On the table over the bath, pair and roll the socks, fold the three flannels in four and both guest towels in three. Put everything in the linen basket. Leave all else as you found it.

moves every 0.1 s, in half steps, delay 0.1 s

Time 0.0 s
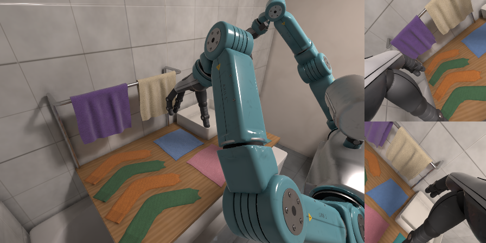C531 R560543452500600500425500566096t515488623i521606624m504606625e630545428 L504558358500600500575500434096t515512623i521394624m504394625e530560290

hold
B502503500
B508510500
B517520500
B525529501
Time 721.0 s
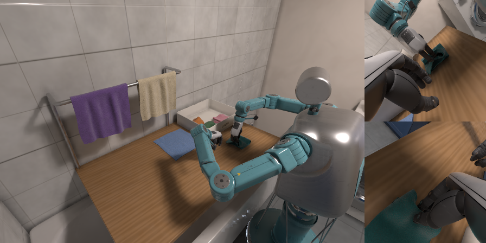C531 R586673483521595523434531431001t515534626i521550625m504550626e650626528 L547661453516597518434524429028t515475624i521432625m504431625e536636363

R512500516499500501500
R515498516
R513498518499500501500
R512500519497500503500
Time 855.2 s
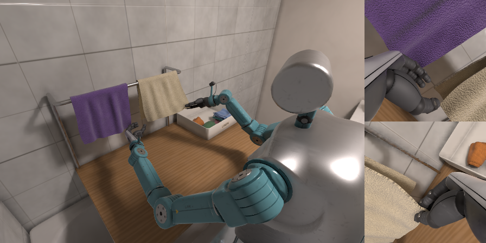C531 R505612485403514481493558581000t515536625i522549625m505548626e603637446 L443623452536491593593493463034t515478624i521429625m504429625e489637340

L514496525501510499500
L513496523499508499500
L510498518499506499500
L508498512501504499500
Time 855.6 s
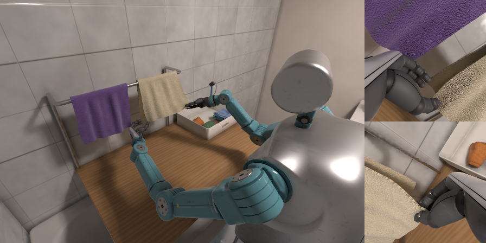C531 R505612485403514481493558581000t515536625i522549625m505548626e603637446 L446622457542491590590492457034t515478624i521429625m504429625e490635345

hold
hold
hold
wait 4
L501500504
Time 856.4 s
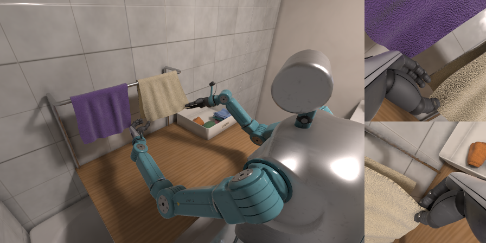C531 R505612485403514481493558581000t515536625i522549625m505548626e603637446 L447622458543490590590492456034t515478624i521429625m504429625e491635346

L505500509
L509500513
L512502516
L515502519
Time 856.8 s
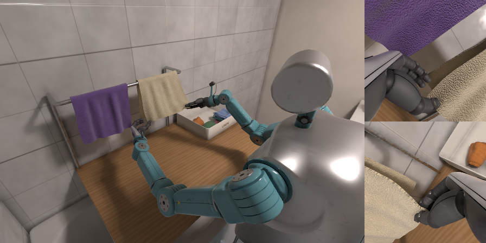C531 R505612485403514481493558581000t515536625i522549625m505548626e603637446 L449622460543490590590492456034t515478624i521429625m504429625e492634348

L515500519
L516500518
L518500514
L518500508
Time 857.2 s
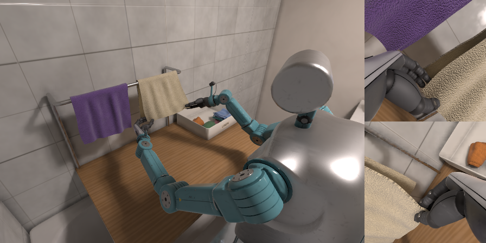C531 R505612485403514481493558581000t515536625i522549625m505548626e603637446 L452622464543490590590492456034t515478624i521429625m504429625e493634350

L518500505
L513500502
L510500502
hold
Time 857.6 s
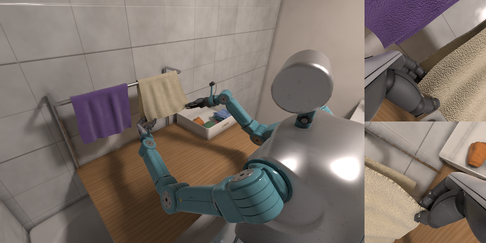C531 R505612485403514481493558581000t515536625i522549625m505548626e603637446 L455622465543490590590492457034t515478624i521429625m504429625e494635350

hold
hold
L499500501t500495500i500505500m500505500
L496500501
L496500501t500495500i500505500m500505500
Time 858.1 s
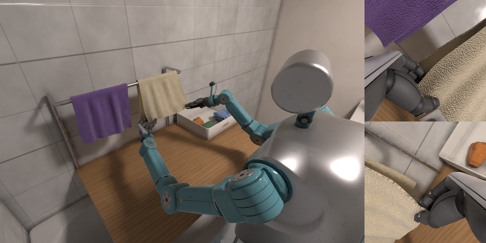C531 R505612485403514481493558581000t515536625i522549625m505548626e603637446 L455623465543490590590492456027t515475624i521433625m504432625e494635350

L496500501t500496500i500505500m500505500
L496500501t500496500i500505500m500505500
L496500501t500496500i500505500m500505500
L497500503t500496500i500505500m500505500
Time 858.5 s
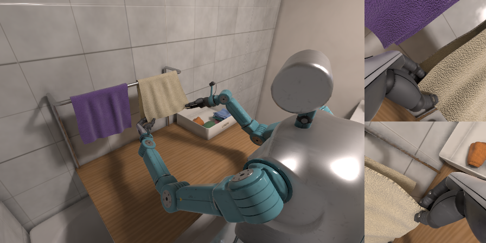C531 R505612485403514481493558581000t515536625i522549625m505548626e603637446 L454623465543490590590492456016t515470624i521438625m504438625e494634351

L496500501t500496500i500505500m500505500
L496500501t500496500i500505500m500506500
L496500501t500496500i500506500m500506500
L497502503t500495500i500506500m500506500
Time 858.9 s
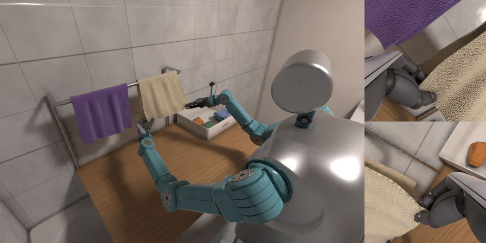C531 R505612485403514481493558581000t515536625i522549625m505548626e603637446 L453623465543490590590492456005t516465624i521445626m504445626e494634352

L497502503t500495500i500506500m500506500
Lt500495500i500506499m500506500
Lt500494499i500506498m500505499
Lt500495499i500504499m500502499
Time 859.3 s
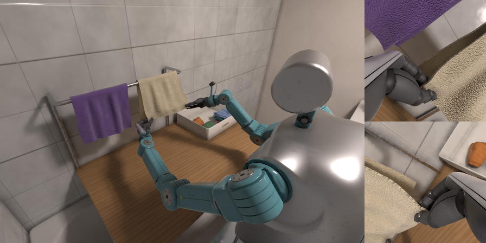C531 R505612485403514481493558581000t515536625i522549625m505548626e603637446 L453623466543490590590492456000t516464625i522449626m504451626e494633352

Lt500491497i499506498m500504498
Lt501486496i498509497m501505498
Lt501484495i498511496m501506497
hold
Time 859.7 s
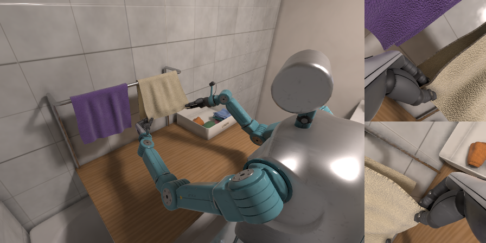C531 R505612485403514481493558581000t515536625i522549625m505548626e603637446 L453623466543490590590492456000t515463625i521449626m504451626e494633352

hold
hold
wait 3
L499498499499500499500
R501500501 L502494493493500495500
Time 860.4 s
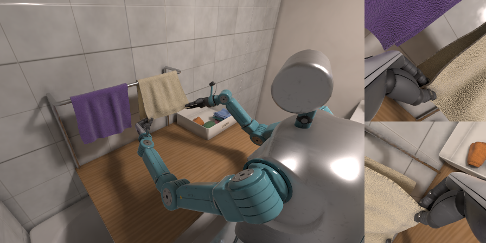C531 R505612485403514481493558581000t515536625i522549625m505548626e603637446 L453623466543490590590492456000t515463625i521449626m504452626e494633352

R501500501497498500500 L508490485491500490500e464492457
R503498503494498500500 L515484478488498484500t501484495
R503496503494498500500 L520480474485498481500
R503496503494498500500 L520476471481496476500
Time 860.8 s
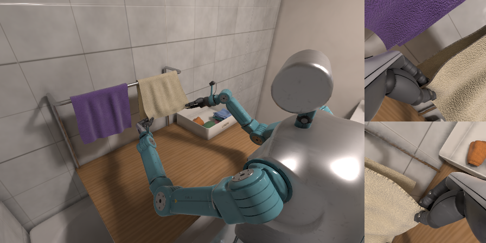C531 R506611485403513479492561579000t515536625i522549625m505548626e603636446 L456620462541494591589479459000t515463625i521449626m504452626e489634344

R504494502494498500500 L517474468479496473500
R504490502494498500500 L519470467479496473500
R503488500493498501500 L519470467479496473500
R504488499493496501500 L520468469479496473500
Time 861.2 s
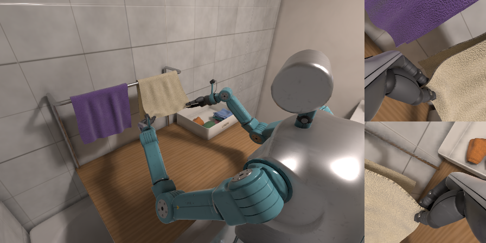C531 R506609486403512477490564576000t515536625i522549625m505548626e603635447 L460614455537501593583456467000t514463625i521449626m504452626e490636342

R503488497494496500500 L520466469479496473500
R504486499494498500500 L521466470477498475500e479476503
R504484496493498501500 L521466470477498475500e476470506
R506480495486498496500 L521466470477498472500
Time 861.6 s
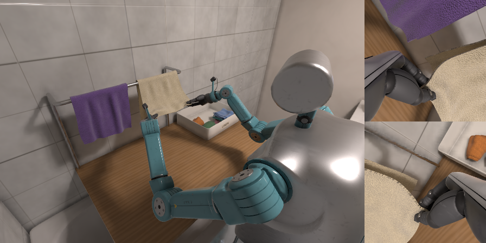C531 R507606485404511475489568573000t515536625i522549625m505548626e602633449 L464607448535509593574436478000t514463625i521449626m504451626e486632343

R508478491479498492500 L521464470482500471500
R512472484474500489500 L523464472483500469500
R517468477470500487500e486464520 L523462472482500471500
R521460473468500485500e497456530 L521460473482500471500
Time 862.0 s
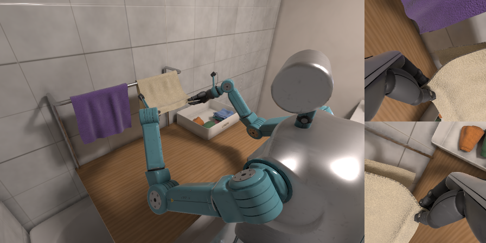C531 R510601481405513472494581559000t514536625i522549625m505548626e599627452 L469599441537513592558419488000t514463625i521450626m504451626e483625347

R526456469468500485500e493456525 L520460474483500469500
R527454468468500485500e485456519 L520458474483500469500t502484495
R524452467468500485500e490452522 L521456476485500471500e485456516
R524450470470500487500e504448529 L521454476486500472500e477452504
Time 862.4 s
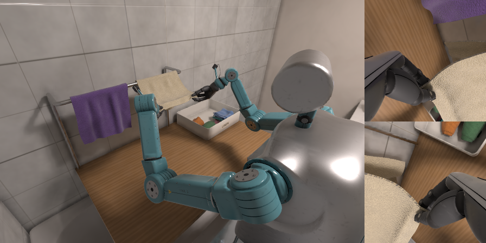C531 R515591474406516469503593538000t514536625i522549625m505548626e597618457 L473591436540516591538408499000t514462625i521450626m504451626e481617351

R524450473472502490500e514448531 L521452476489500472500e472450493
R523448474475502496500e518452529 L521448476491498475500e470450484
R521446476477502499500e520454525 L521446476497496479500e471452480
R521444479480504499500e521452524 L520444477498496480500e474452477
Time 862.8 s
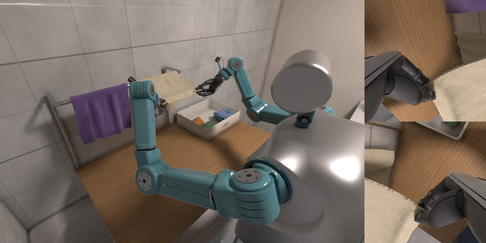C531 R520580469406514469508598519000t514536625i522549625m505548626e601607463 L478580430540514591521402506000t514462625i521450626m504451626e475606348

R520442480482504500500e523450523 L518444478498496480500e477450477
R518446481482504500500e522452518 L517446480498496483500e480452480
R515452484484502501500e519458515 L515452484498498486500e485456484
R512462489489502499500e515466511 L511462488498498489500e491466487
